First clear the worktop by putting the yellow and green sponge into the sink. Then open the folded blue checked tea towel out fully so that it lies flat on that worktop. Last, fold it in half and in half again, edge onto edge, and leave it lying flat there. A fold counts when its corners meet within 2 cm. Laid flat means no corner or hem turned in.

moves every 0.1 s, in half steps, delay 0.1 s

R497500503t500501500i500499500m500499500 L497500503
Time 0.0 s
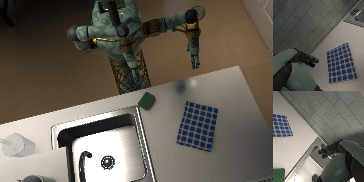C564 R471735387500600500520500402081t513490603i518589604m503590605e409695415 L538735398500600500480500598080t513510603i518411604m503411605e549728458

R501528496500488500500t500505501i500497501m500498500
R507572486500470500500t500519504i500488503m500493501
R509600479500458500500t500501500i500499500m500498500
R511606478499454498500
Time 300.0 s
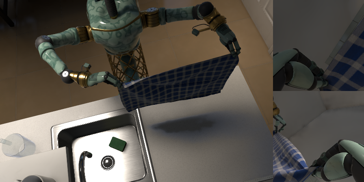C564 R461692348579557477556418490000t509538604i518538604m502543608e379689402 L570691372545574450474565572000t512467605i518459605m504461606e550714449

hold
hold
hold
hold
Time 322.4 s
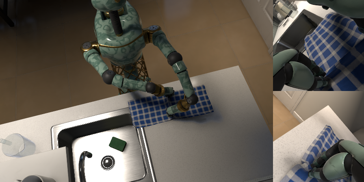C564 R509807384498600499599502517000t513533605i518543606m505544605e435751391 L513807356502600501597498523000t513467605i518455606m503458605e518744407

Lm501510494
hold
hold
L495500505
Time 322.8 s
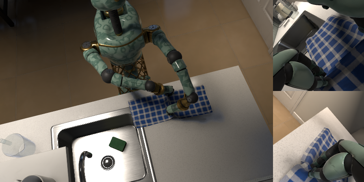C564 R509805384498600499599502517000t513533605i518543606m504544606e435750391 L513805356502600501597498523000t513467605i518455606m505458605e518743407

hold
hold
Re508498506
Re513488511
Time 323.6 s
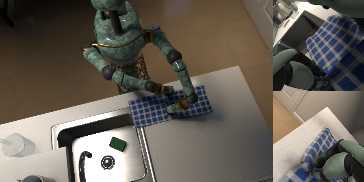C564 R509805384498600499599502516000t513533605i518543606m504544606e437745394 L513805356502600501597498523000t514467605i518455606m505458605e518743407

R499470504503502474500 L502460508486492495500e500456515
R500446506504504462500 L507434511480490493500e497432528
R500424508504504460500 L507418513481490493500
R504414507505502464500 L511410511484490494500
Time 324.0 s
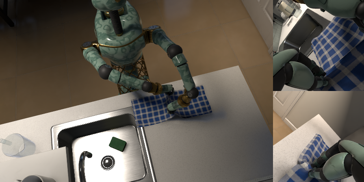C564 R511799384515599501598485515000t513533605i518543606m504544606e431740392 L515797357504600492596498528000t514467605i518455606m505458605e518732411

R510412508505502464500 L515408509484490494500
R512412507505504464500 L517410508484492494500
R514412507505504464500 L519412509484492494500
R517416508505502464500 L523416510484490494500
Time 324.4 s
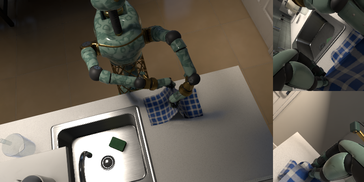C564 R514779385542591504590458511000t513533605i518543606m504544606e422737389 L518777358510597480594497535000t514467605i518456606m505458605e517720421

R523426510505502464500 L532424510484490494500
R534434512504502462500 L539434513484492494500
R543444513502502462500 L547444514484492494500
R548452516503504464500 L554450515484492494500e512498515
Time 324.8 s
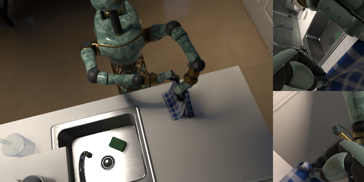C564 R521761387566575505575434508000t513533605i518543606m504545606e421740387 L526761359516594469591498541000t514467605i518456606m505458605e518714429

R550456518505502464500 L554454517484490494500e514500513
R550462516505502465500 L554460515484492494500
R548474516503502472500 L551472513488494493500t504464480
R544488517501502479500 L545486513490494494500
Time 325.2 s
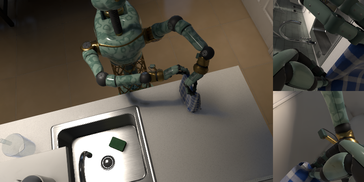C564 R533751389583555506555417504000t513533605i518543606m504545606e430751388 L539750362522589460588500547000t513467605i518456606m505458605e521713434

R535506514 L534502510
R524516514501500498500e538520527 L527512507
R513514511e524504519 L516514506
R502506508e516500512
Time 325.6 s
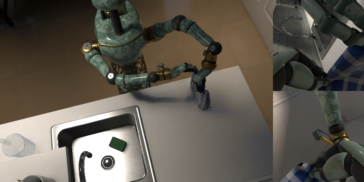C564 R542750391588547505547412503000t513533605i518543606m504545606e439759393 L548750364525587456587500549000t514467605i518456606m505458605e525715435

Re510500508 L497502503
hold
hold
R496502509
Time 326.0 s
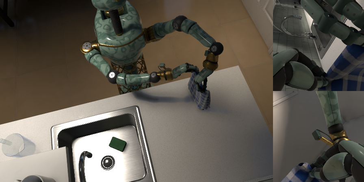C564 R543751391588547505547412503000t513533605i518543606m504545606e440759394 L549750364525587457587500549000t513467605i518456606m505458605e526715435

hold
hold
hold
hold
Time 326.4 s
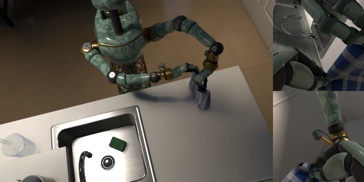C564 R543751391588547505547412502000t513533605i518543606m504545606e440759394 L549751364525587457587500549000t513467605i518456606m505458605e526715435

hold
hold
hold
hold
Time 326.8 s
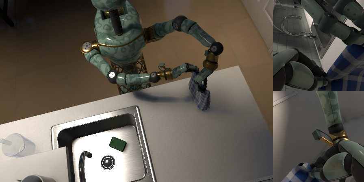C564 R543751391588547505547412502000t513533605i518543606m504545606e440759394 L549751364525587457587500549000t513467605i518456606m505458605e526715435

hold
hold
hold
hold
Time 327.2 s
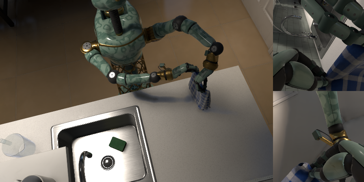C564 R543751391588547505547412502000t513533605i518543606m504545606e440759394 L549751364525587457587500549000t513467605i518456606m505458605e526715435

hold
hold
hold
hold
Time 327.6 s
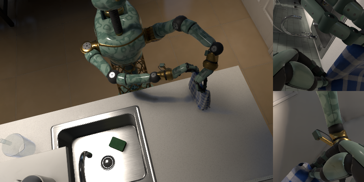C564 R543751391588547505547412502000t513533605i518543606m504545606e440759394 L549751364525587457587500549000t513467605i518456606m505458605e526715435

L495502503
R496506507 L495508503
R494514508 L492514502
R481522505499498502500 L481522499504502499500
R461526500497498505500 L461526494509502495500
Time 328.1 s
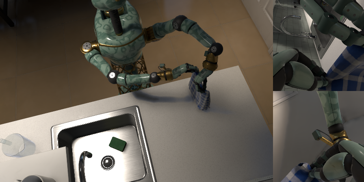C564 R543752391588547505547412503000t513533605i518543606m504545606e440760394 L549752364525587457587500549000t513467605i518456606m505458605e526715436

R434528493498498509500 L432530487517502493500
R410530489499498513500 L408530481523504492500
R397538486498496517500 L395538478526506489500
R396548484499496519500 L391550479528506488500e431510442
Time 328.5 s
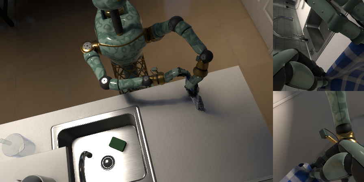C564 R531759389585553505553415504000t513533605i518543606m504545606e426760386 L537758361528590467588490547000t514467605i518456606m505458605e518712432

R401560485498496517500 L395562480528504490500
R408570487498496517500 L402572483527504491500
R416574487498496515500 L413578484525504491500
R424574487500496515500 L420578486521504492500
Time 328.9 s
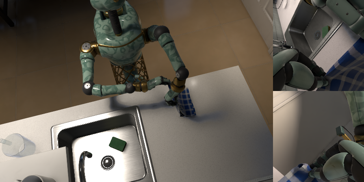C564 R506774384577564507564423507000t513533605i518543606m504545606e402763381 L512774356536592487587471539000t514467605i518456606m505458605e500717418

R431576489499498513500 L427578488519504495500
R436576492499498511500 L435576490517502495500
R442574493499498511500e462526512 L440574491515504494500
R446570492499498511500 L444572492513504494500e483568459
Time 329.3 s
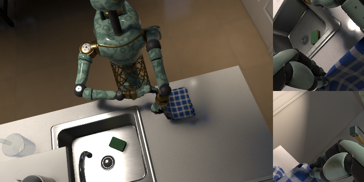C564 R492789381571570508569428508000t513533605i518543606m504545606e392768383 L498789353540592499587462533000t514467605i518456606m505458605e493725411

R452564492498498509500 L450568492512502497500e492574463
R459562494498498509500 L457562495512502497500e491580467
R464554497500498508500 L464554497510502497500e493580473
R470546496500500506500 L470546498508500498500e496586478
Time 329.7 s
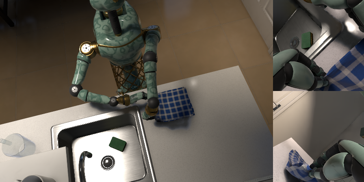C564 R481804379567574508573433510000t513533605i518543606m504545606e385774386 L486804351544590508586456527000t514467605i518456606m505458605e489739403

R477534498499500504500 L477534500505500497500
R484520500499498504500 L485520504503502497500
R493508504 L494508508
R499502504501500502500 L501502510
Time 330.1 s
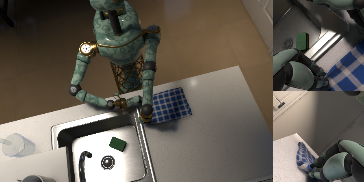C564 R475812377564576508576435510000t513533605i518543606m504545606e382776388 L481812349546588513585452524000t514467605i518456606m505458605e487755400

hold
hold
L505496511t504465480i497524487
R503496503t503526487i498485492m500492495 Lt502473487i498517492m499506496
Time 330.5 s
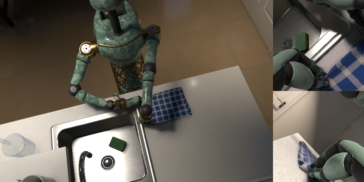C564 R475812377564577508576436510000t513533605i518543606m504545606e382776388 L480813349546588513585452523000t514467605i518456606m505458605e487757400

Rt501508496i499499498m499501498 L503496510t500492496i499502498m498496499
R499496504t500494499i499509500m499508499 L500496508499500502500t499506499i499492499m499489500
R486494504499506511500t500491499i499510499m499508499 L493494504495494514500t499509499i499491499m499489500
R474488503499510521500t500489500i500510500m500508500 L483488498490490525500t499511500i500491499m499491501
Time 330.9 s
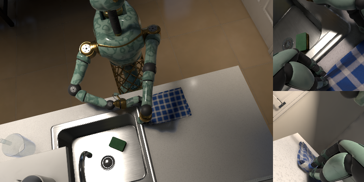C564 R474812377563577508576436510001t512533604i518546605m503548605e382776388 L480812349545588512585453523001t513467604i518453606m504454604e487757400

R470476504498514525500t500494500i500505500m500503500 L481476497486486535500t500506500i500495500m499497500
R474462505498516530500t500495500i500504500m500504500 L483462498484484540500t500504500i500496500m500497500
R486444504498516532500t500493500i500507500m500507500 L492444502484482541500t500507500i500493500m500493500
R497430503500516531500t500498500i500502500m500502500 L502432506484482541500t500502500i500498500m500498500
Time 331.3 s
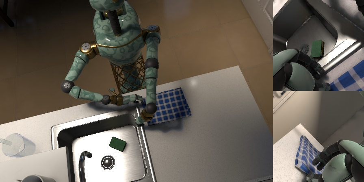C564 R468807377549587502587451502019t513524604i518555605m503555605e379759387 L475807346522597507591477536018t513476604i517445605m503446605e492744401

R486438495500520525500t500492500i500508500m500508500 L535434514485478531500t500509500i500492500m500491500
R471456483500526515500t500493500m500507500 L575442524492470517500
R461466477502526508500i500506500 L594448527494464510500i500494500
R458470476502526508500 L600452527496464507500
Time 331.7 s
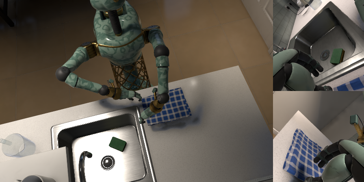C564 R462794375531595496594468485037t512515604i518564605m503564605e381731393 L485792348497600498583504556036t512485604i518436605m503436605e508725412

R458472476502526508500 L600458533497464505500
R458470476502526508500 L601466539497462503500
R461470477502526508500 L602474549496462501500
R461472477502526508500 L600482558498462501500
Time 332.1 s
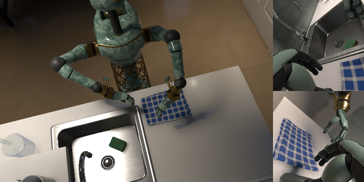C564 R454789369526596492591473468040t512513604i518566605m503566605e380723399 L504783354494600493566509575039t512487604i518435605m503435605e518719422

R461472477502526508500 L599488563498462501500e528482559
R458472476502526508500 L599490563498462501500e521486556
R458470476502526508500 L597488561498462501500
R458472476502526508500 L595488560498462501500
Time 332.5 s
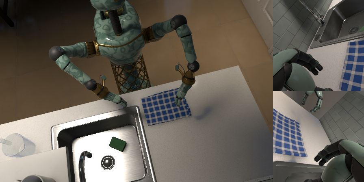C564 R445782364519598490584479450040t512513604i518566605m503566605e381715408 L526780367494599488542513590039t512487604i518435605m503434605e525714438

R471482483502518506500 L568492544499472498500
R488492495 L528496519
R496500499
L498500501
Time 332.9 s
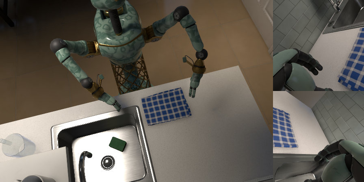C564 R439778360514598489577483439040t512513604i518566605m503566605e384711413 L540778375496599486523515596039t512487604i518435605m503434605e528713446

hold
hold
hold
R502500506 L501498504
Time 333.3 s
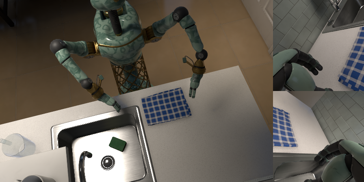C564 R439778359513599489577483439040t512513604i518566605m503566605e384711413 L540778375497599486524514596039t512487604i518435605m503434605e528713446

hold
hold
R499500502 L498500501
hold
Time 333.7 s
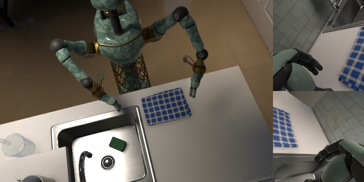C564 R439778360513599489577483439040t512513604i518566605m503566605e384711413 L541778375497599486524514596039t512487604i518435605m503434605e528713446

L498504499502502499500t500496500i500504500m500504500
L495532481506512498500t501492500i500505500m500502500
L494562460511524495500t500497500i500503500m500503500
R498502501 L493576450513530493500t501491498i500505499m500503499
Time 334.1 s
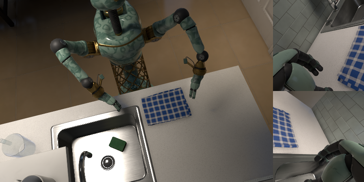C564 R439778360513598489577483439040t512513604i518566605m503566605e384711413 L540781373497599489528512595034t513484604i518437605m503437605e529715442

L492576448513530493500t500501500i500500501m500501500
L493574450513530494500i500499500
L492572455513528494500
L495560474507516496500i500499500
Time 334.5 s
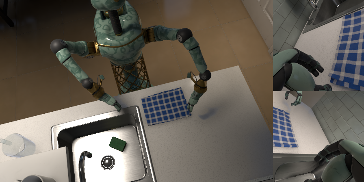C564 R440778360513599489577483439040t512513604i518566605m503566605e384711413 L540798362500600500549500587029t513481604i518439605m503438605e531729424

L500544494
L502530501
L503524503
L502520501
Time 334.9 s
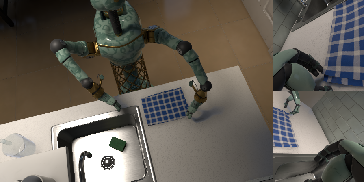C564 R439778360513598489577483439040t512513604i518566605m503566605e384711414 L540809358502600504555496583031t513482604i518438605m503438605e531740417

L500514500
L498508501
L497502503
hold
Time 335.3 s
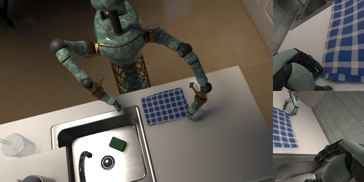C564 R440778360513599489577483439040t512513604i518566605m503566605e384711413 L541813357502600503555496583031t513482604i518438605m503438605e532743416

hold
L497492505
L497482503
L497470503
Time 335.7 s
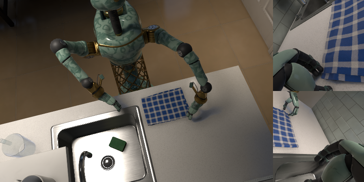C564 R439778360513599489577483439040t512513604i518566605m503566605e384711413 L541812357502600503555496583031t513482604i518438605m503438605e532743416

L500460506500502500500t500505500i500496500m500496500
L513442519496504501500
L530430534493510506500
L539442552487524514500
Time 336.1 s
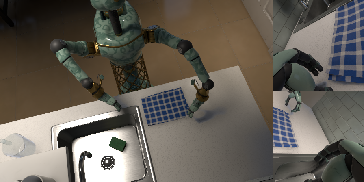C564 R439778360513599489577483439040t512513604i518566605m503566605e384711413 L543803358502600502556497583037t513485604i518435605m503435605e532737419

L542462563478534520500
L542474563477534523500
L536476557480532520500
L522482544487526514500
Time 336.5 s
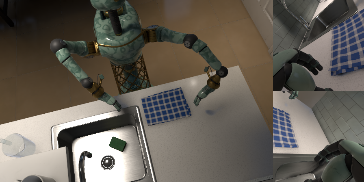C564 R440778360514598489577483439040t512513604i518566605m503566605e384711413 L552793370487599489572517567040t513487604i518434605m503434605e541742427

L504492524493512506500
hold
hold
L491500506
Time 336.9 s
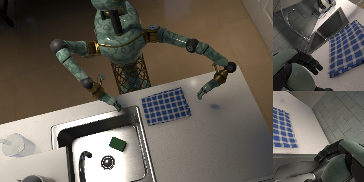C564 R440778360513599489577483439040t512513604i518566605m503566605e384711413 L555791375479597484578526557040t513487604i518434605m503434605e543750427

hold
hold
hold
R543508515498490494500t500504500i500496500m500496500 L482506488500496500500
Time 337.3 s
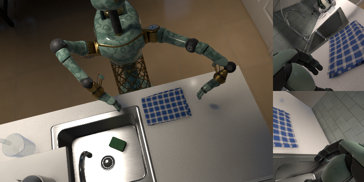C564 R440778360513599489577483439040t512513604i518566605m503566605e384711413 L555791375479597485578526558040t513487604i518434605m503434605e543750427

R591518530495480489500t500512500i500488500m500488500 L468512471498492501500
R609520535494476485500t500509500i500491500m500491500 L464514466499492502500
R611520535494476485500t501508499i500495499m500498499 L467516468499492502500
R609520535494474485500t500500501i500497500m500497500 L467516468496490501500
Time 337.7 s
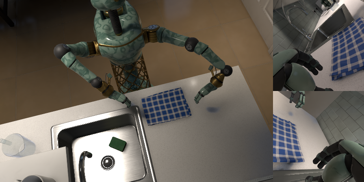C564 R456781365521597489583476449023t512521604i518557605m503557605e389714406 L551793369479596483575527561040t513487604i518434605m503434605e542747426

R609518537496474485500t500502500m500497500 L467514468496490501500
R609518537496476485500t500502500i500498500m500499500 L465512470499492502500
R609518537493474483500t502517495i500489497m500495498 L465514470499492502500
R609518537495474483500t500504499i500497499m500499500 L467518469497490503500
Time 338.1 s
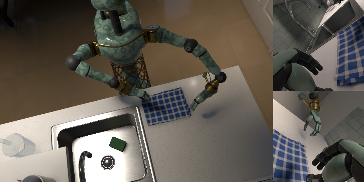C564 R481786372532594490588467466018t513524604i518554605m503555605e402721395 L544797361479596481570529565040t513487604i518434605m503434605e540746424

R609520535496474485500t501512496i499492497m500495499 L469518471496490501500
R609520535494474485500t499492502i500505501m500501501 L476514481
R604522534494476485500i500505502 L483512492
R589528530496482486500t499491503 L487512497500500500500
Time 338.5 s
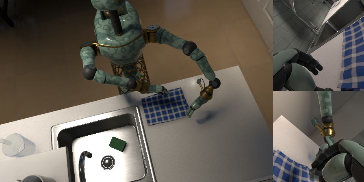C564 R506790379543590494589456486003t514534602i517547603m503552604e418735388 L539801354479595478566530569040t513487604i518434605m503434605e538747421

R570536523497490490500 L487512499
R550542518 L487512499
R539544513499498498500 L485514500
R534546510 L485514500
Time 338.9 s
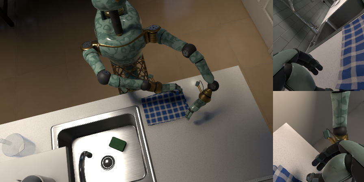C564 R523798384549587497587451494016t512525605i517553605m503554605e431749389 L538804352479595478566530569040t513487604i518434605m503434605e537750419

R529544509 L487512499
R517526508 L492506502
hold
hold
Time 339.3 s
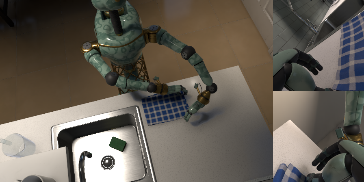C564 R530807386549587497587451495016t512525605i517553605m503554605e438759392 L536807351479595478566530569040t513487604i518434605m503434605e536752418

hold
hold
hold
R494498502 L491498506
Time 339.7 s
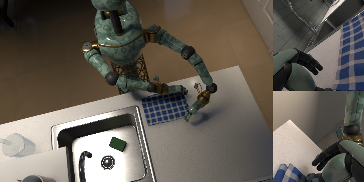C564 R530807386549587497587451495016t512525605i517553605m503554605e438759392 L536807351479595478566530569040t513487604i518434605m503434605e536752418

L489498507
hold
hold
R497506503 L494508508
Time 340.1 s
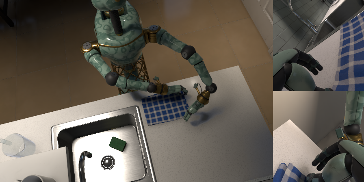C564 R530807385549587497587451495016t512525605i517553605m503554605e437759392 L536807351479595478566530569040t513487604i518434605m503434605e536751418

R499516502 L493518506
R499518502 L495520505
R497514503 L495516505
R495510503 L493510506
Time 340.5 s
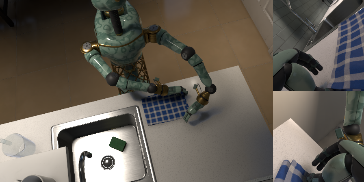C564 R531810385549587497587451495016t512525605i517553605m503554605e438763393 L536810351479595478566530569040t513487604i518434605m503434605e536754418

R495508503 L493504506
hold
R497502503
R497502505
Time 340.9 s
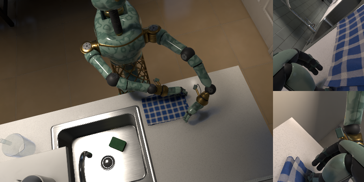C564 R530811385549587497587450495015t512526604i517553605m503554605e438764393 L536812351479595478566530569039t512486604i518434605m503434605e536755417

R496502509 Lt501501501
R495502514
R496500516t501497501
R495500514t502496501
